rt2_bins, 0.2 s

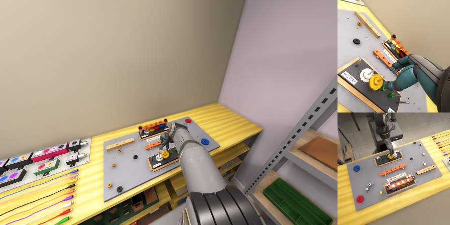R 413 -38 122, 0 0 -100, 100 2 0, 32, tips 13 17 105, 20 61 106, 6 62 106. Base. Camera 20 125 624, 76 -35 -55, -42 -91 0

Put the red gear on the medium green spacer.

0 128 127 128 128 128 128 154 128 128 128 128 128 128 128 128 128 129 104 128
